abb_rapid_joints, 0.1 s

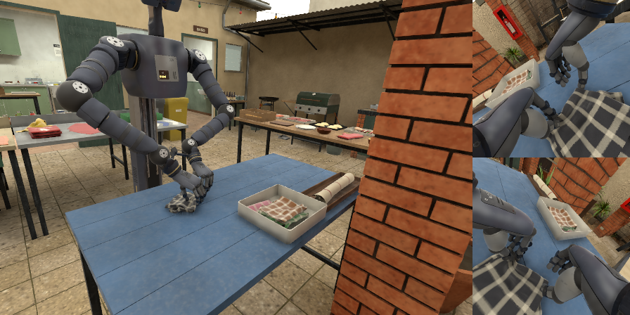R joints 54 47 -105 91 23 -16 58, 467 -167 60, -5 13 -99, 83 55 3, 32, tips 15 23 125, 21 70 126, 4 71 125, -12 71 122, -28 73 109. L joints 40 8 -103 81 -9 -65 107, 426 -85 41, 12 -16 -98, -99 7 -14, 0, tips 16 -36 125, 21 -50 126, 9 -51 127, -13 -47 121, -27 -49 109. Torso joints 895. Base. Camera 1106 -750 529, -56 76 -32, 79 61 4
T_ROB_R: MoveAbsJ [53.6,47.1,-104.8,90.5,23.2,-16.2,57.9], vmax, fine, tool0;
T_ROB_R: g_MoveTo 31.6;
T_ROB_R: Set_thumb [15.1,23.5,124.6];
T_ROB_R: Set_index [21.1,69.7,125.6];
T_ROB_R: Set_middle [4.1,70.5,125.2];
T_ROB_R: Set_ring [-12.5,70.5,121.5];
T_ROB_R: Set_little [-28.0,72.7,109.3];
T_ROB_L: MoveAbsJ [40.3,7.9,-102.5,81.0,-8.8,-64.9,107.2], vmax, fine, tool0;
T_ROB_L: g_MoveTo 0.0;
T_ROB_L: Set_thumb [16.3,-36.5,124.9];
T_ROB_L: Set_index [21.5,-49.9,125.5];
T_ROB_L: Set_middle [8.6,-51.3,126.6];
T_ROB_L: Set_ring [-12.8,-46.5,121.2];
T_ROB_L: Set_little [-27.3,-49.2,109.3];
Set_torso [894.6];
Set_base [0.0,0.0,0.0];

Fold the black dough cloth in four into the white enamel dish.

T_ROB_R: MoveAbsJ [52.7,45.0,-104.6,87.7,23.0,-16.3,57.7], vmax, fine, tool0;
T_ROB_R: g_MoveTo 18.9;
T_ROB_R: Set_thumb [15.6,31.4,123.0];
T_ROB_R: Set_index [21.2,65.9,124.2];
T_ROB_R: Set_middle [4.1,68.9,124.7];
T_ROB_R: Set_ring [-12.5,69.3,121.6];
T_ROB_R: Set_little [-28.0,72.3,109.3];
T_ROB_L: Set_thumb [20.7,-78.2,101.3];
T_ROB_L: Set_index [18.2,-26.6,113.8];
T_ROB_L: Set_middle [4.7,-37.3,119.0];
T_ROB_L: Set_ring [-12.7,-47.3,121.6];
T_ROB_L: Set_little [-27.3,-49.4,109.3];
Set_base [-0.1,0.0,0.0];
